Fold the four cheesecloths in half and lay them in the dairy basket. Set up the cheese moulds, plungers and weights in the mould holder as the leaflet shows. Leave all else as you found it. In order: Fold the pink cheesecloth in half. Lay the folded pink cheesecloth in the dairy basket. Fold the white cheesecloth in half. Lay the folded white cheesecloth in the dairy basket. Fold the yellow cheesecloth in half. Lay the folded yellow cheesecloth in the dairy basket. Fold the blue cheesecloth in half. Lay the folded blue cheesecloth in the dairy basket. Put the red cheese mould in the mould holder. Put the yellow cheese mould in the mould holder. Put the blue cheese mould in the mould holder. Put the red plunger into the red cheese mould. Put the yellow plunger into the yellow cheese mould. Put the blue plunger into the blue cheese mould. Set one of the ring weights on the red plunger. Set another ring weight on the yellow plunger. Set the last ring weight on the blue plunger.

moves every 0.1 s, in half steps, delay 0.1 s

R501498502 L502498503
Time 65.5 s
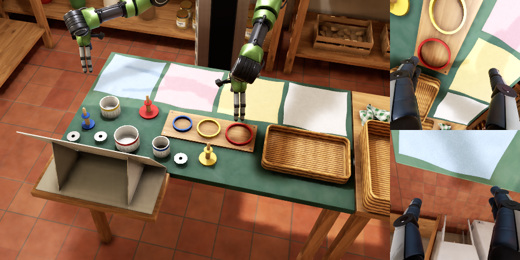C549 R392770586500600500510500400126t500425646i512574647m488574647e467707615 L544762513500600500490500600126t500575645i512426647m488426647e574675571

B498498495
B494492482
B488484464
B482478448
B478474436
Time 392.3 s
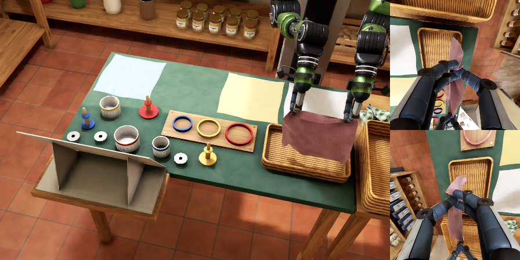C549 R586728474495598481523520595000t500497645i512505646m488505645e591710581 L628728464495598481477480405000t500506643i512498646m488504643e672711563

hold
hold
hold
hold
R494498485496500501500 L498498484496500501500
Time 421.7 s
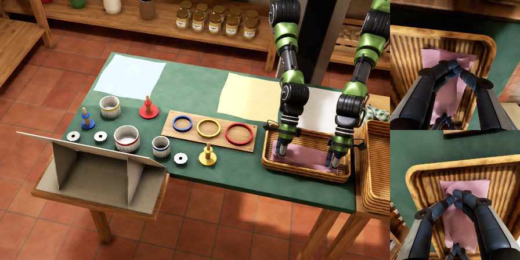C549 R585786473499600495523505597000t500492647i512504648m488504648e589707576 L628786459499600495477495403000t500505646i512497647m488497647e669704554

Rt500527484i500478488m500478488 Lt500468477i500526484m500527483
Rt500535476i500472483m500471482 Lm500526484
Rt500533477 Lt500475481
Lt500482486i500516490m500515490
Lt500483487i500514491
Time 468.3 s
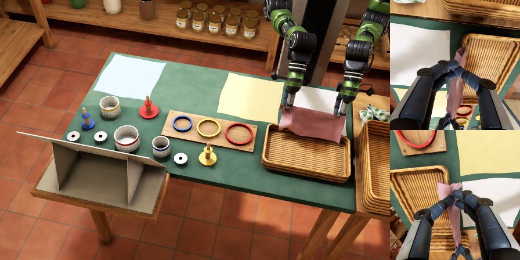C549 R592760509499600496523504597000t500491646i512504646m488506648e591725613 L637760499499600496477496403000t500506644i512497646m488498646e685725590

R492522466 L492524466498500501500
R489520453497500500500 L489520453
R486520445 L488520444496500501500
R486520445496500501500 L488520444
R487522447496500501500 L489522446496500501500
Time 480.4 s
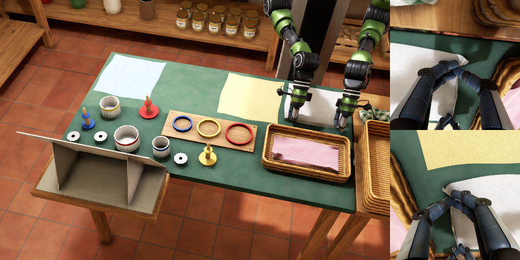C549 R604789521501600499523501597000t500492644i512501645m488501646e591727623 L648789510500600499477499403000t500506642i512498645m488496643e693727603

R503466510 L502466513
R503464518 L506464518
R504464522501500502500 L507464522
R506466525 L508464527
R506468528 L510466530
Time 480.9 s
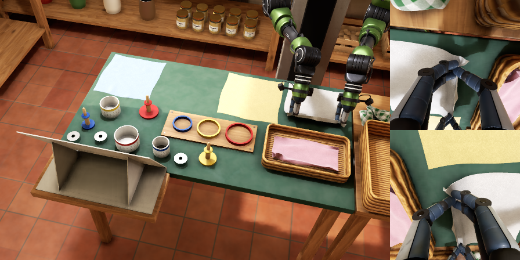C549 R605783523501600499523501597000t500493643i512501645m488501646e591727625 L649783512499600499477499403000t500505642i512498645m488496643e694727606

R508470534 L511470537
R509470541 L513472543
R512472549 L513474548
R513476553 L514474552
R515480554 L514478552
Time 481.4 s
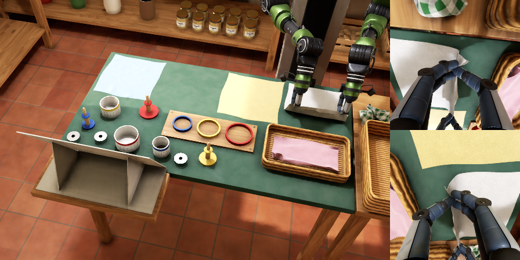C549 R607777529500600500523500597000t500493643i512501645m488501646e590727630 L650778519500600499477499403000t500505642i512498645m488496643e697727612

R513482550 L515482549
R511488537 L511488537
hold
hold
hold
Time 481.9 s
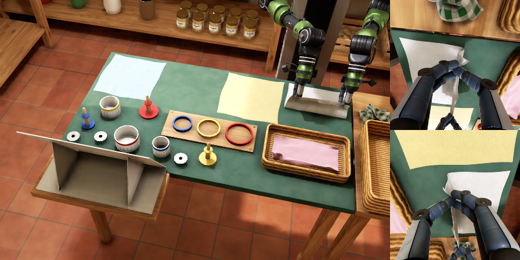C549 R609774537500600499523501597000t500493643i512501645m488501646e588727637 L653774527500600499477499403000t500505642i512498645m488496643e701727618

hold
R502500513 L502500513
R505500524 L505500526
R509502536 L509502538
R511502544 L511504544
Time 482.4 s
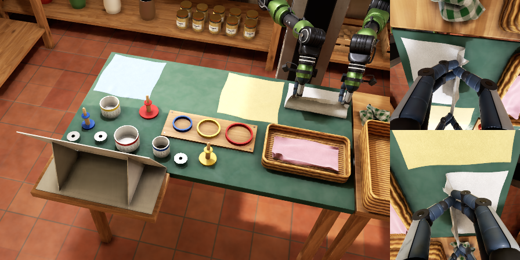C549 R609774539500600500523500597000t500493643i512501645m488501646e588727638 L653774528500600500477499403000t500505642i512498645m488496643e702727619

R512504549 L513506548
R511508552 L513508550
R513510553 L514510552
R513514553 L514512552
R513516553 L514516552
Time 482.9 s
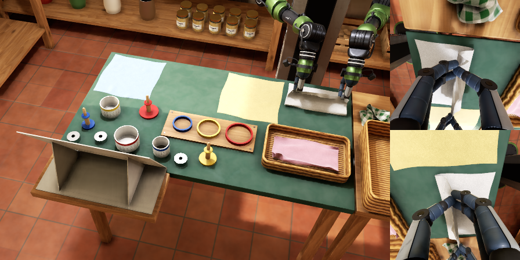C549 R612776547500600500523500597000t500493643i512501645m488501646e585727645 L655776537500600499477499403000t500505642i512498645m488496643e707725626

R511520552 L513520550
R512524549 L512524546
R511528544 L513528543
R510532540 L511532537
R509534536 L509534536
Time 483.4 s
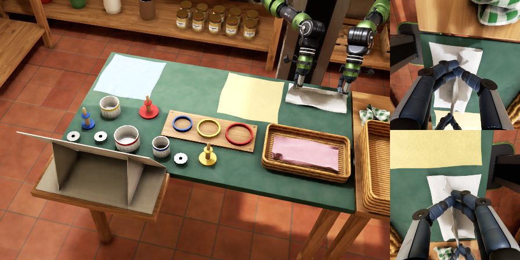C549 R614780557500600500523500597000t500493643i512501645m488501646e581726652 L658780546500600499477499403000t500505642i512498645m488496643e714723633

R507532532 L507532530
R505528526 L506528525
R503518518
L503510508
hold
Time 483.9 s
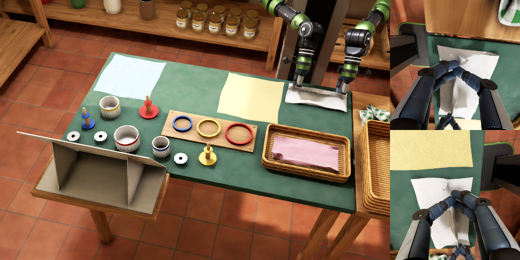C549 R615785563500600500523500597000t500493643i512501645m488501646e578725655 L659786552500600499477499403000t500505642i512498645m488496643e718721636

L501502502
hold
hold
hold
hold
hold
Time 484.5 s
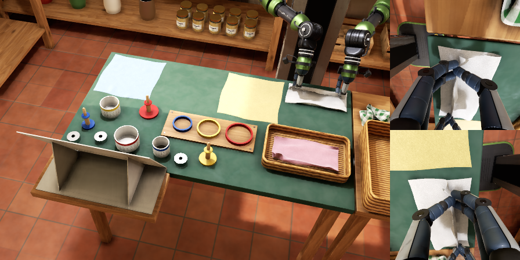C549 R616786563500600500523500597000t500493643i512501645m488501646e578725656 L659786552500600499477499403000t500505642i512498645m488496643e718721636

hold
hold
hold
hold
hold
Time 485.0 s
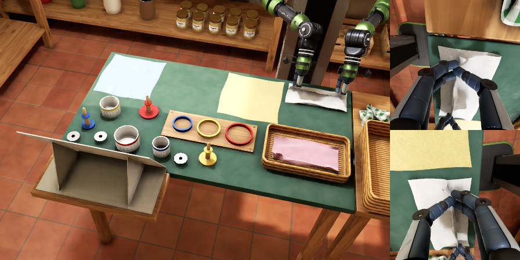C549 R616786563500600500523500597000t500493643i512501645m488501646e578725656 L659786552500600499477499403000t500505642i512498645m488496643e718721636

hold
hold
hold
hold
hold
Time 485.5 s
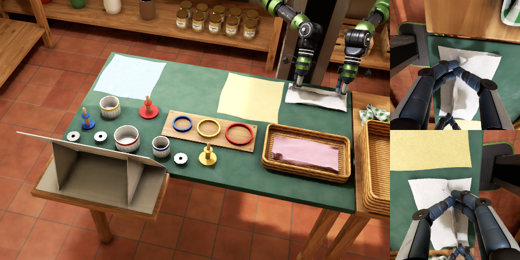C549 R616786563500600500523500597000t500493643i512501645m488501646e578725656 L659786552500600499477499403000t500505642i512498645m488496643e718721636

hold
hold
hold
hold
hold
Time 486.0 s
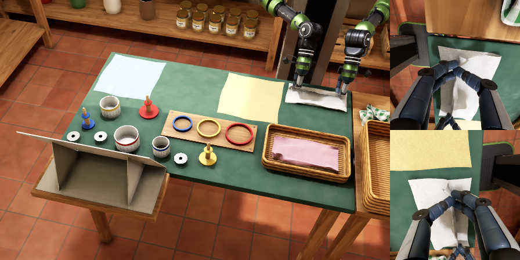C549 R616786563500600500523500597000t500493643i512501645m488501646e578725656 L659786552500600499477499403000t500505642i512498645m488496643e718721636

hold
hold
hold
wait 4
R502502509 L501500504
R502502513 L502502509
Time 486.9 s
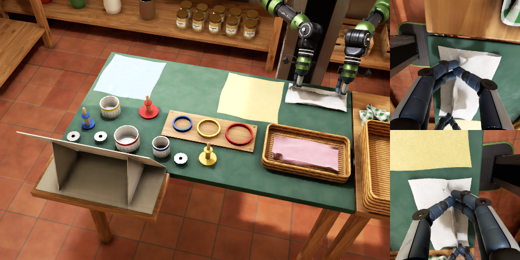C549 R616786563500600500523500597000t500493643i512501645m488501646e578725656 L659786552500600499477499403000t500505642i512498645m488496643e718721636

R504502519 L502502513
R504502519 L502502513
hold
R502500509
R501500504 L501500502
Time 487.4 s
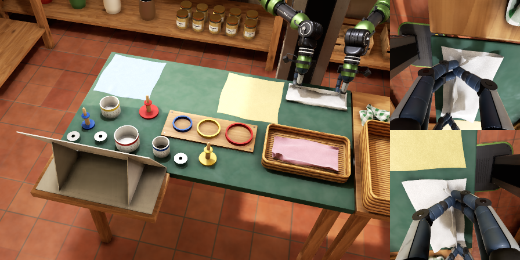C549 R616786566500600500523500597000t500493643i512501645m488501646e576724657 L660787554500600499477499403000t500505642i512498645m488496643e719721637

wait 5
R498500501
hold
hold
R500502503t500525484i500481488m500480487 L500500503t500479487i500520488m500515492
R501502504t500509494i500497496m500496495 L499500506t500494496i500504496m500502499
R503502508t500490501i500515500m500515500 L502500509t500512502i500486500m500487502
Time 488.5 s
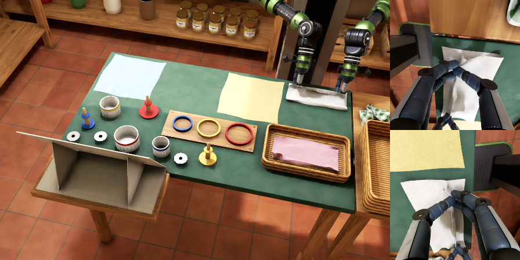C549 R616787566500600500523500597000t500493643i512501645m488501646e576724657 L660787554500600499477499403000t500505642i512498645m488496643e719721637

R502500509t500483502i500520501m500519501 L503500510t500519503i500481501m500482503
R503498510t500481504i500522502m500522502 L503500510t500521504i500479501m500481503
R502498509t500489502i500513501m500513501 L503498510t500511502i500487501m500490501
R503498510t500497501i500505501m500505501 L503498510t500503501i500495501m500496501
R503496510 L503496510
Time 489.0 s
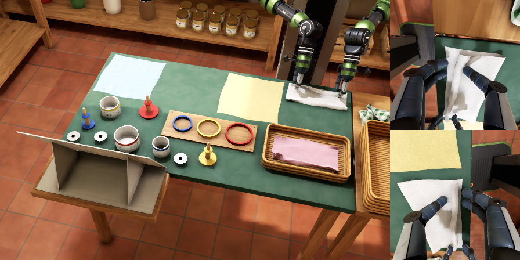C549 R617787568500600500523500597030t500476646i512523646m488523647e575724658 L660787556500600499477499403031t500525645i512477646m488477646e721720637

R502494513i500499500 L502494513
R504490515 L504490515i500501500m500501500
R504484515 L504484515
R501480512m500500499 L504480512
R500476503 L501476504
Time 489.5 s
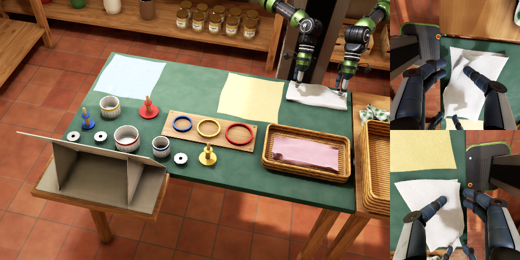C549 R617786570500600500523500597030t500476646i512523646m488523647e573723659 L661785558500600499477499403031t500524646i512477647m488477647e723719638

R498474494 L498474494
R496472481 L496472481
R494472472 L493470470
R491476464 L492476463
R491482462 L490482460
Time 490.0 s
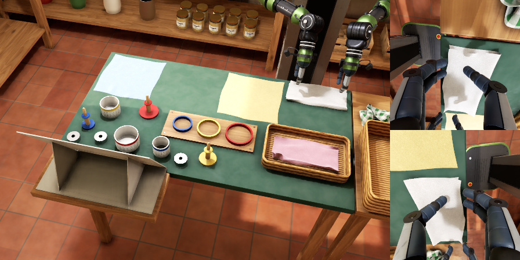C549 R617781569500600500523500597030t500476646i512523646m488523646e574723658 L660780557500600499477499403030t500524646i512477647m488477647e722719638

R489488458 L490490460
R487494457 L489494458
R487498452 L489498458
R485502451 L487502457
R486504448 L486504455
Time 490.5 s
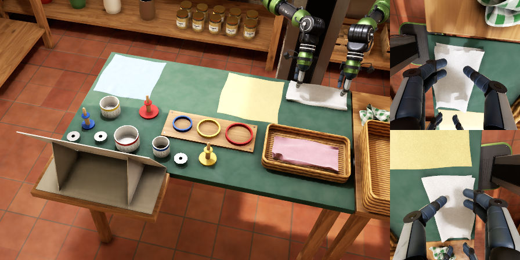C549 R615778561500600500523500597030t500476646i512523646m488523646e579725654 L658778548500600500477499403030t500524646i512477647m488477647e715722634

R483508448 L485506454
R483510445 L484510452
R483512448 L485512454
R488508461 L489510466
hold
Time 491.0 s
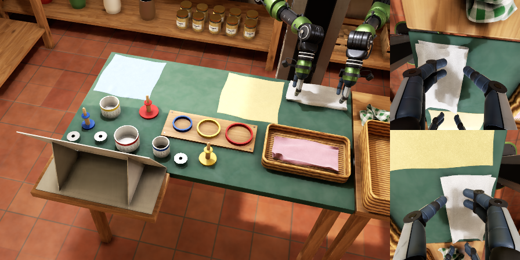C549 R612780550500600500523500597030t500476646i512523646m488523646e584727647 L655780539500600500477500403030t500524646i512477647m488477647e709725627

hold
hold
hold
hold
hold
